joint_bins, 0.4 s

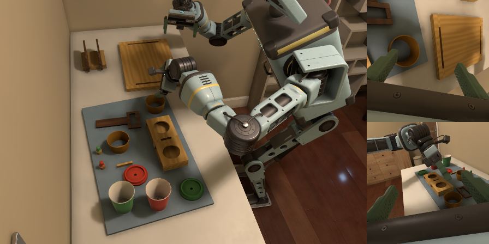R joints 56 30 -3 121 -75 70 -39, 465 -134 269, 16 98 -7, 99 -16 7, 110. L joints 112 39 -78 108 -102 58 61, 560 52 163, 34 -56 -76, -25 -83 50, 99. Torso joints 346. Base. Camera 631 1048 1006, -12 -67 -73, -99 12 5

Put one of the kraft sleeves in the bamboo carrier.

128 128 128 128 128 128 128 255 136 105 99 127 69 158 131 229 128 128 128 128
